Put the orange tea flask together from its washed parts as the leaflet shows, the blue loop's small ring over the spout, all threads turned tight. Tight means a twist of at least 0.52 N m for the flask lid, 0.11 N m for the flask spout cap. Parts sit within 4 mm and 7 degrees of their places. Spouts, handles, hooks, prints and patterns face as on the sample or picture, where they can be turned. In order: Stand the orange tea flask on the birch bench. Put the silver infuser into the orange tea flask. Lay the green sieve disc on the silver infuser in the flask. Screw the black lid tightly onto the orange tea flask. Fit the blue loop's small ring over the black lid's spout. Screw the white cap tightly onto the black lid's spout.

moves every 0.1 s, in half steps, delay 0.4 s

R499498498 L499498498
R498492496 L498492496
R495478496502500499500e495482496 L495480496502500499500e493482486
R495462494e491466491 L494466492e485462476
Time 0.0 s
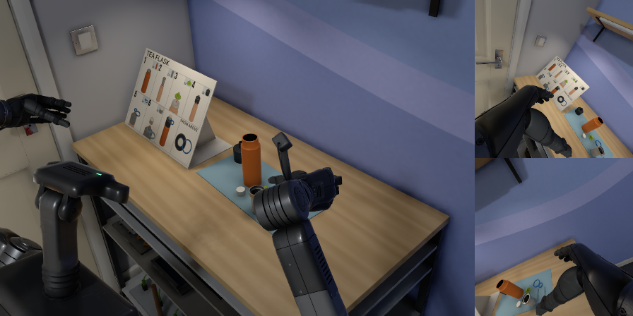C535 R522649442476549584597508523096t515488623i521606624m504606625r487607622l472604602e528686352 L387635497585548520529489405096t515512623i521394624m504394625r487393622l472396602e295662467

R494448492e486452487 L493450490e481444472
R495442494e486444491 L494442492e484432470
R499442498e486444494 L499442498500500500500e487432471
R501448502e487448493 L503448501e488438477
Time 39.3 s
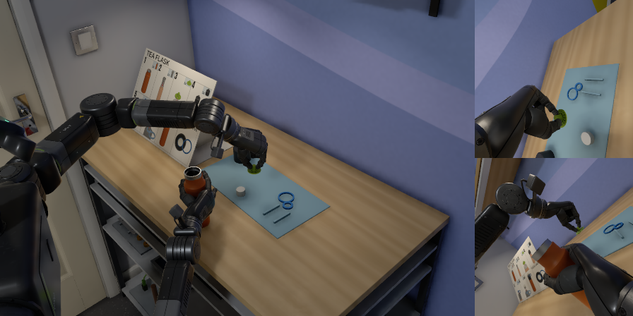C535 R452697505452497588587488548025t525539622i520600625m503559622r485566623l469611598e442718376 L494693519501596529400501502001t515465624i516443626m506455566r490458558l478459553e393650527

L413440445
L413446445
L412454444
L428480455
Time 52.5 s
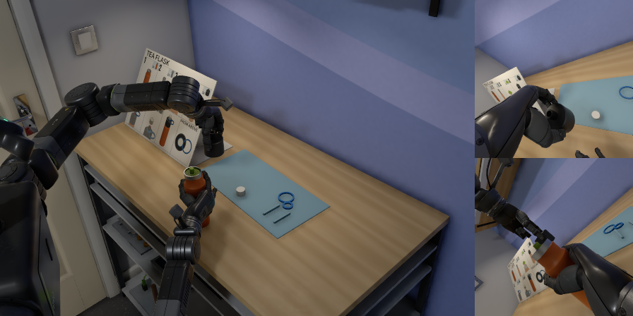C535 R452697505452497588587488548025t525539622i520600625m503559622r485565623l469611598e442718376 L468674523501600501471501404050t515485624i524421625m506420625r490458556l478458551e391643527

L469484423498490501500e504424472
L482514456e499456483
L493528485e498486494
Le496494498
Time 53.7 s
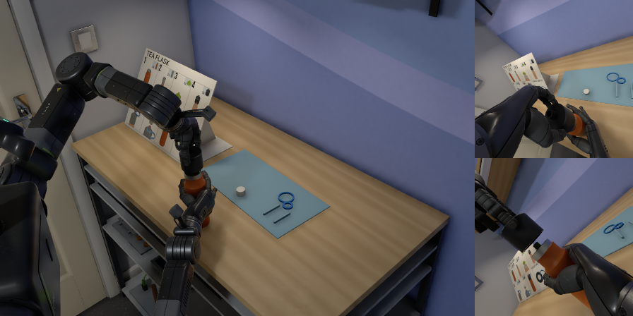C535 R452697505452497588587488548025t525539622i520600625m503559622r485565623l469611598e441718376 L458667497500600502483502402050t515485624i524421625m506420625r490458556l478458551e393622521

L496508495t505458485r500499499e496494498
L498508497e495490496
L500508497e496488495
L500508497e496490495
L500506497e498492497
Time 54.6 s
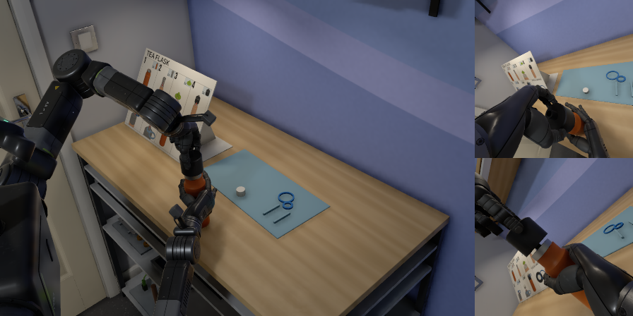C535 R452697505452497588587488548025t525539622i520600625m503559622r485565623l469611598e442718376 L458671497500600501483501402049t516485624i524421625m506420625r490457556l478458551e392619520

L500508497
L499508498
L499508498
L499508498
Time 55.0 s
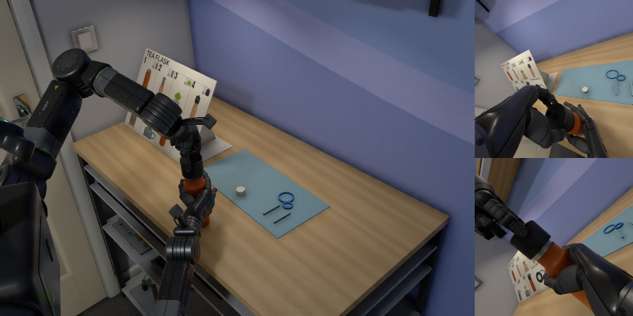C535 R452697505452497588587488548025t525539622i520600625m503559622r485565623l469611598e442718376 L458672497500600502483501402049t516485624i524421625m506420625r490457556l478458551e392619519

L500508497
L500508497
L500506497
L499504498
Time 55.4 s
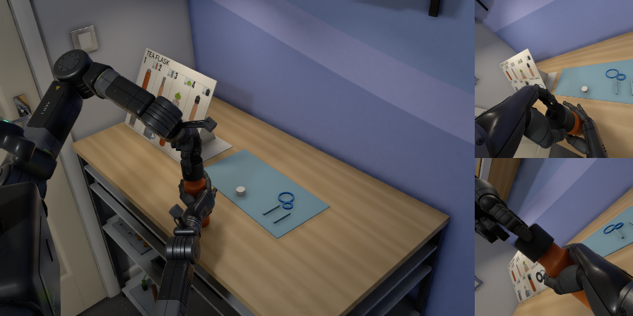C535 R452697505452497588587488548025t525539622i520600625m503559622r485565623l469611598e442718376 L458675497500600502483501402049t516485624i524421625m506420625r490457556l478458551e392620520

hold
hold
hold
L500500497501510502500
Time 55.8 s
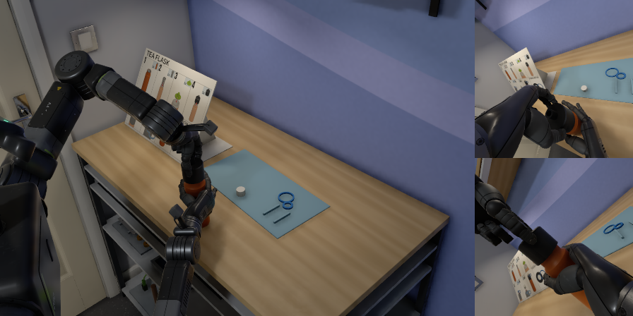C535 R452697505452497588587488548025t525539622i520600625m503559622r485566623l469611598e442718376 L458676497500600501483501402049t516485624i524421625m506420625r490457556l478458551e393620520

L500500497501526502500
L499500496500558500500t502458486e447518523
L498500497500588500500
L496500498500604500500
L496500498501608502500
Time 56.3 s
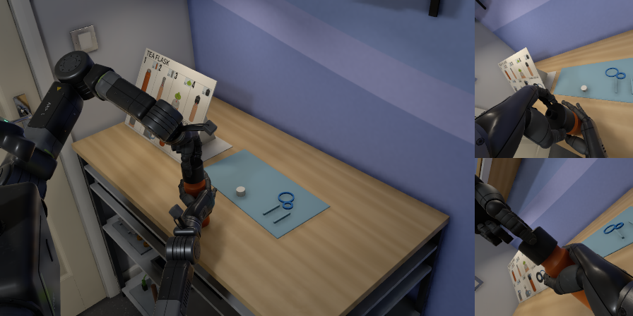C535 R452697505452497588587488548025t525539622i520600625m503559622r485566623l469611598e441718376 L458676497499600502478502402049t517485624i524421625m506420625r490457556l478458551e391621521

L498500497501608502500
L499500496500606500500
L500500497498604501500e439546509
L499500498498604501500
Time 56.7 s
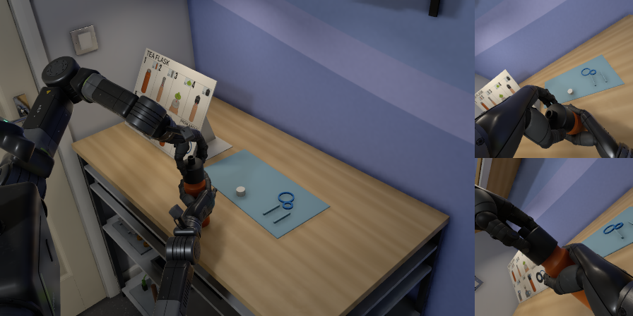C535 R452697505452497588587488547025t525539623i520600625m503559622r485566623l469611598e441718376 L458676497500600501429501430049t516485624i524421625m506420625r490457556l478458551e375631527

L499500498500602500500
L499500498500602500500
L499500498500604500500
L500500497500604503500e544484499
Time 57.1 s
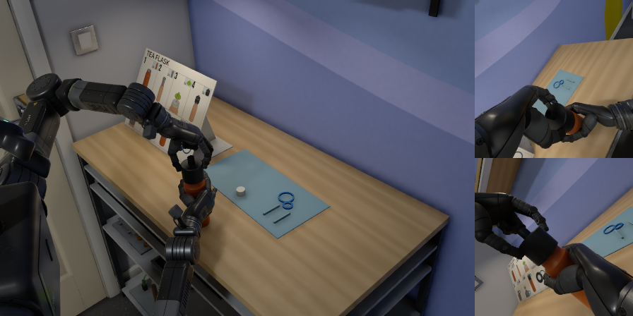C535 R452697505452497588587488547025t525539623i520600625m503559622r485566623l469611598e441718376 L458676497499600502400499495049t515485624i524421625m506420625r490457556l478458551e363640530

L500500497500606503500
L500500497501606502500
L500500497500586500500
L498500497500560500500
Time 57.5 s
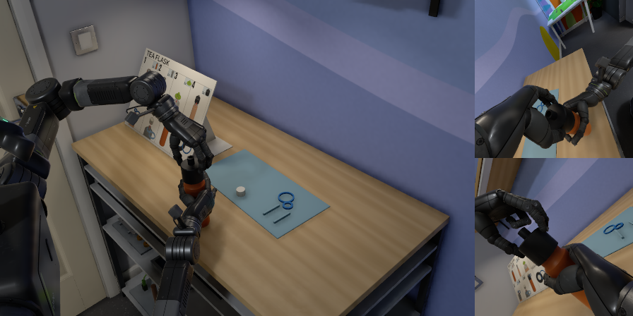C535 R452697505452497588587488547025t525539623i520600625m503559622r485566623l469611598e441718376 L458677497500600501420500560049t515485624i524421625m506420625r490457556l478458551e367640530

L498500497500530500500
hold
hold
L499498498500500500500
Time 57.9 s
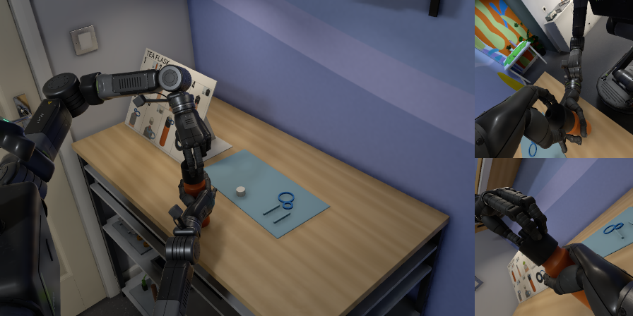C535 R452697505452497588587488547025t525539623i520600625m503559622r485566623l469611598e441718376 L458677497500600501471500596049t515485624i524421625m506420625r490457556l478458551e380638529

hold
hold
L499498496
L499498498
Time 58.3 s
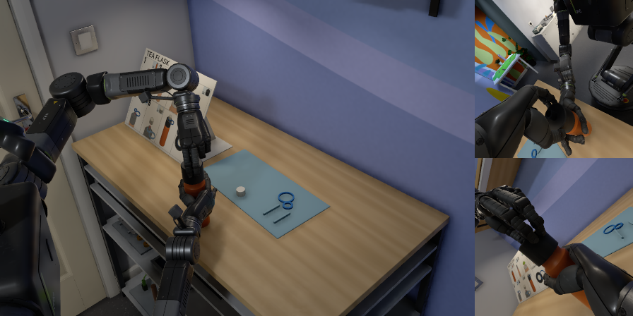C535 R452697505452497588587488547025t525539623i520600625m503559622r485566623l469611598e441718376 L458677497501600500480500598049t515485624i524421625m506420625r490457556l478458551e381638528

hold
L499498498
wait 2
L499498496t502475495i498513498m500513497
L499500496503496500500t500498500i500501500m500501500
L499500496503490500500t500501500i500499500m500499500
L498500497500480500500t500501500i500498500m500498500
L498500497500464500500t501500500i500498500m500498500
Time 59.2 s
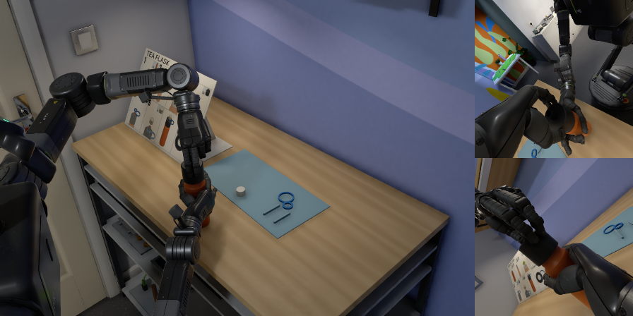C535 R452697505452497588587488547025t525539623i520600625m503559622r485566623l469611598e441718376 L458677498500600500480500598050t515485624i524421625m506420625r490457556l478458551e381638528

L499498498500446500500t501501500i500497500m500498500
L499496498502422499500t501508499i500493500m500492500r500501502l500501502
L498494497502402499500t501511499i500491500m500491500r500502506l500501503
L498494497500394497500t500507500i500495500m500495500r500501505l501503504e433510501
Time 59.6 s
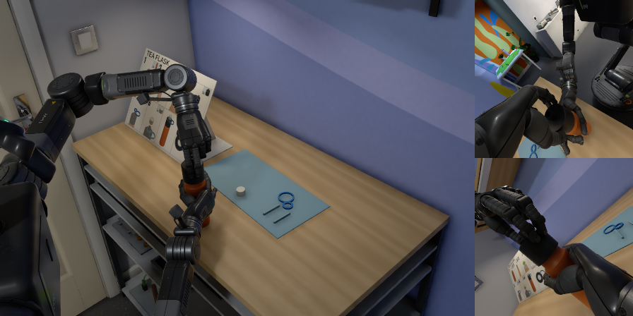C535 R452697505452497588587488548025t525539622i520600625m503559622r485565623l469611598e442718376 L458677497500600501467499594055t514489624i524419625m506418625r490457556l478458551e378639529

L499494496500394497500t500501501i500499500m500501500r500501503l501501505
L499494496500396497500t500497501m500502500r500500502
L500496497499396498500r500500502l500500503
L502498499499394498500r500500502
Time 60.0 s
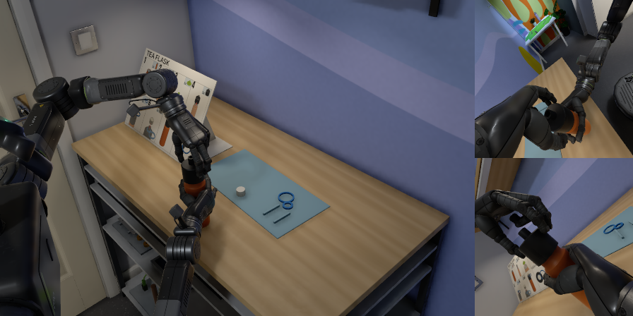C535 R452697505452497588587488548025t525539622i520600625m503559622r485566623l469611598e442718376 L457677497500600502419499558073t515498624i524411625m506410625r490459561l478460554e366641530

L503498498499392498500r500500502l500500502e536460495
L503498498502390499500r500500502
L502498499502388499500r500500502
L500498497502386499500e595436473
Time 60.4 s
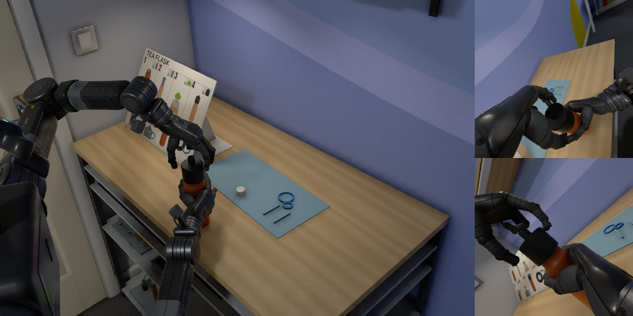C535 R452697505452497588587488548025t525539622i520600625m503559622r485565623l469611598e442718376 L457676497500600501400500491069t515495625i524411625m506412625r490459563l479461558e364640530

L500498497500384500500r500501501
L502498499500384500500e603444457
L502500499500384500500e596444447
L500500497500386500500e584442441
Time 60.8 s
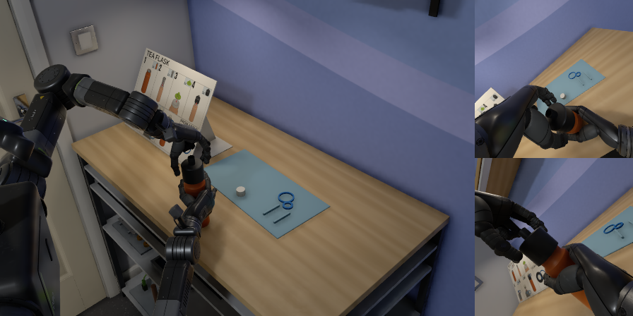C535 R452697505452497588587488548025t525539622i520600625m503559622r485565623l469611598e441718376 L457676497500600501434501425068t515495625i524411625m506412625r490459565l478461560e379628526

L500498497500386500500e572448440
L500498497500400500500e555462450
L499500498500426500500e537472462
L498498497502454499500
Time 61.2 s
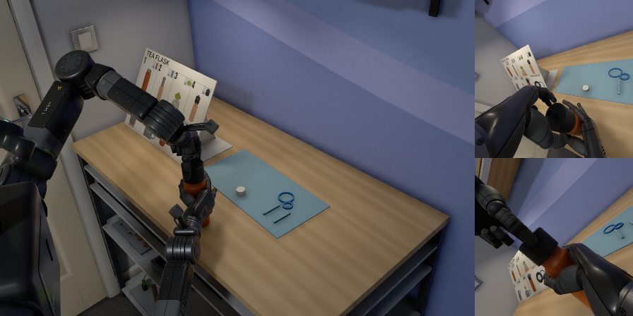C535 R452697505452497588587488548025t525539622i520600625m503559622r485565623l469611598e441718376 L458677497500600501507501400068t515495625i524411625m506412625r490460566l478461560e397617517

hold
hold
hold
hold
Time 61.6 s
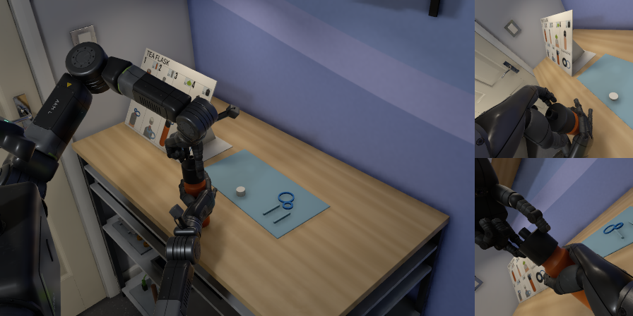C535 R452697505452497588587488548025t525539622i520600625m503559622r485565623l469611598e441718376 L458677497500600501557501418068t515495625i524411625m506412625r490460566l479461560e405610509

hold
L502498499498500501500t500496500i500506500m500505500
L503496500497502502500
Lt500496500i500506500m500505500
L499496498500504500500t500496500i500505500m500505500
L498496497500504500500t500496500i500505500m500505500
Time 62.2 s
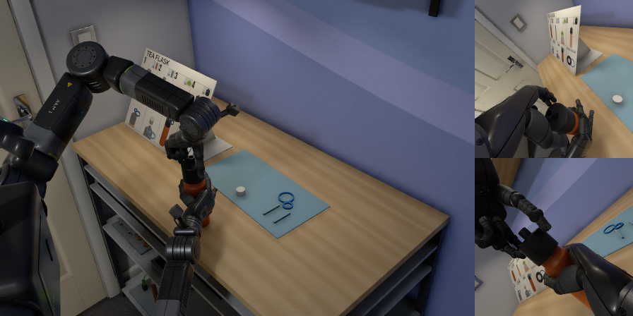C535 R452697505452497588587488548025t525539622i520600625m503559622r485565623l469611598e441718376 L458677497500600502559501419068t515495625i524412625m506412625r490460566l479461560e406611508

L498496497500504500500t500496500i500505500m500505500
L500498497500506500500t500501500i500501500m500501500
L500498497500510500500t500484498i499507499m500507498r500500499l500500499
L500498497500524500500t502468493i498515497m500514496r500500497l501500497
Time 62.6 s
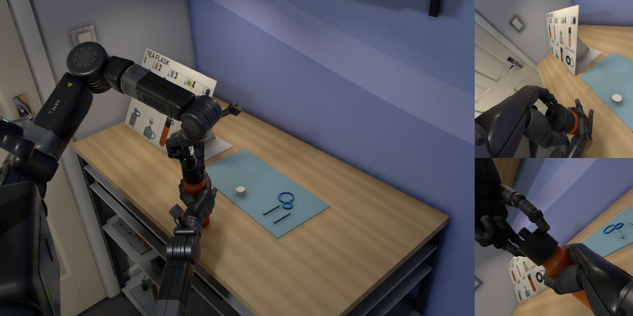C535 R452697505452497588587488548025t525539622i520600625m503559622r485565623l469611598e441718376 L458677498499600500558501418056t515490625i524419625m506419625r490460566l479461560e406611509

L498498497499540498500t503457488i498521496m499520494
L498498497499566498500i498521496r500500497e459500522
L498498497499588498500t502458487i498524495m500522494r500500497l501500498
L499498498500602500500l500500498
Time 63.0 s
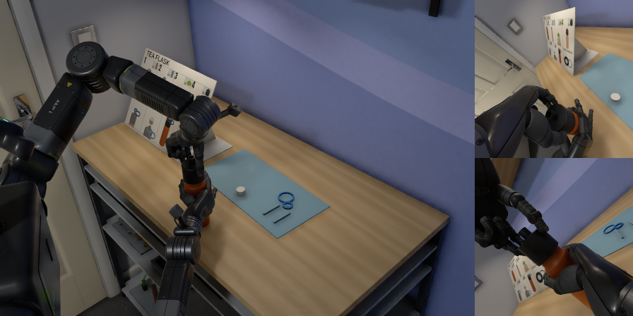C535 R452697505452497588587488548025t525539622i520600625m503559622r485565623l469611598e441718376 L458677497498600500553501415052t516488624i524421625m506421625r490460565l478461559e405611509

L499498498500604500500r500500497l500500498e418526545
L500498497500606500500t502457486r500500497l500500498
L499498496500606500500e408568555
L499498496499604498500i498523495r500499498l500499498
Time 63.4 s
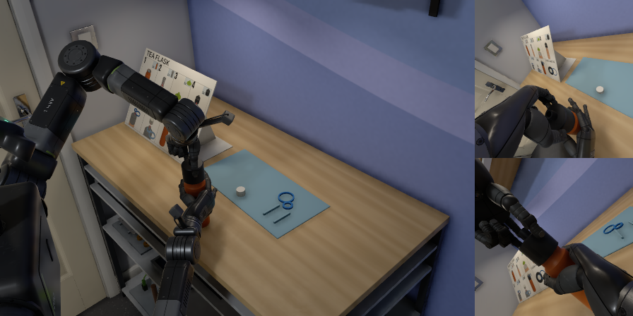C535 R452697505452497588587488548025t525539622i520600625m503559622r485565623l469611598e441718376 L458677497499600500507500400050t516486624i523422625m506421625r490460562l479461556e395613515

L499498498499604498500
L499498498500604500500
L498498497500602500500m499522493r499499499l500499498
L500498497500578497500
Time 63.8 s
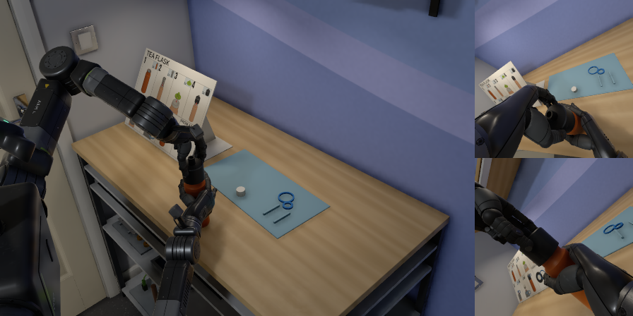C535 R452697505452497588587488547025t525539622i520600625m503559622r485565623l469611598e441718376 L458677497499600500439499421050t515486624i524422625m506421625r491460559l479460554e377624525

L500496497500552497500
L500496497500538500500r500499499
L500496497500534500500
L499496498500532500500
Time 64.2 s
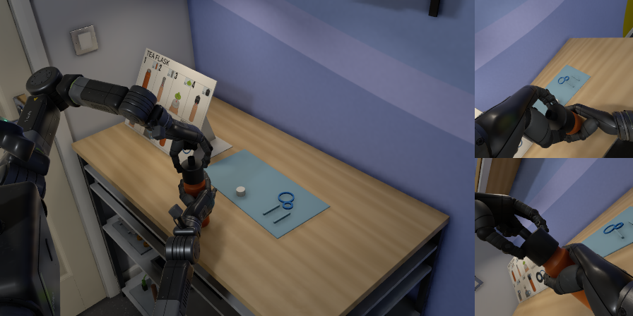C535 R452697505452497588587488547025t525539622i520600625m503559622r485565623l469611598e441718376 L458677497499600500403499477049t515486624i524422625m506421625r490459557l478459552e365637529

L499496498500532500500e490502500
L499496498500534500500
L500496497500534500500
L500498497500534500500
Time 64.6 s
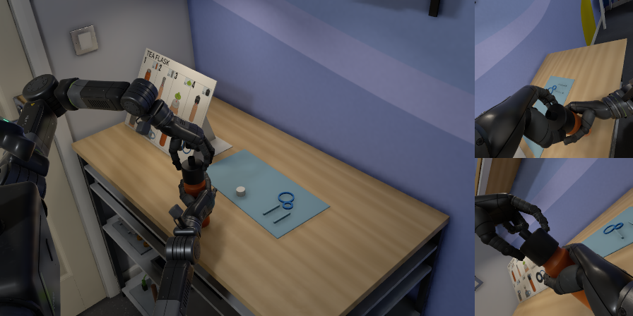C535 R452697505452497588587488547025t525539622i520600625m503559622r485565623l469611598e441718376 L458677497500600500400500504049t515486624i524422625m506421625r490458556l478459551e363639529

L500496497499532498500
L499496498499532498500
L499498498500534500500
L499498498500546500500
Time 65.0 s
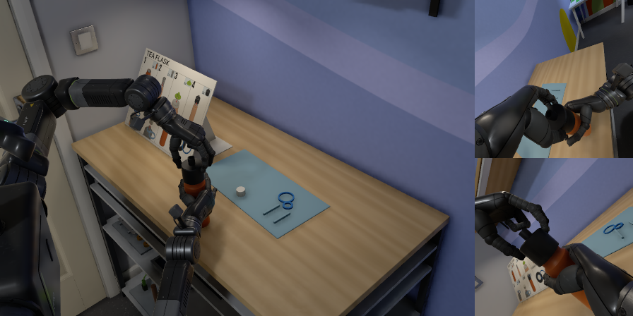C535 R452697505452497588587488547025t525539622i520600625m503559622r485565623l469611598e441718376 L458677497499600500403499526049t515486624i524422625m506421625r490458556l478459551e363639529

L500498497500572500500
L500498497500592500500
L500498497500604500500
L500498497499594498500
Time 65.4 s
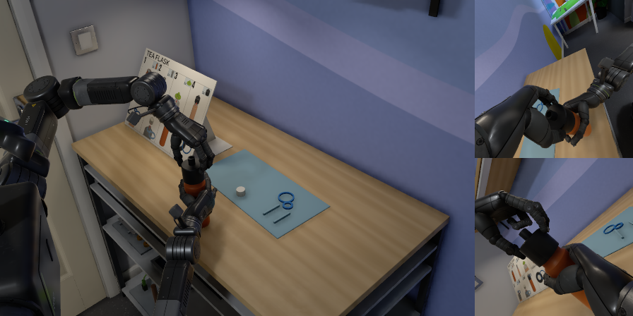C535 R452697505452498588587488548025t525539622i520600625m503559622r485565623l469611598e441718376 L458677498500600500412500548049t515486624i524422625m506421625r490458556l478459551e365639530

L500498497499570498500
L498496497500542500500
L498496497
hold
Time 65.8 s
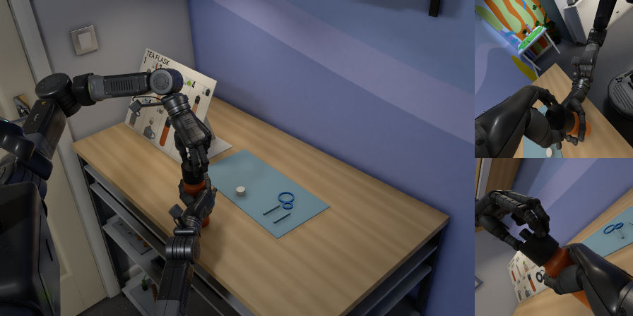C535 R452697505452497588587488548025t525539622i520600625m503559622r485565623l469611598e441718376 L458677497499600499456500590049t515486624i524422625m506421625r490458556l478459551e377637529

hold
Lt502475495i498513498m500513497
L499498498502496499500t500498500i500501500m500501500
L499498498502488499500t500501500i500499500m500499500
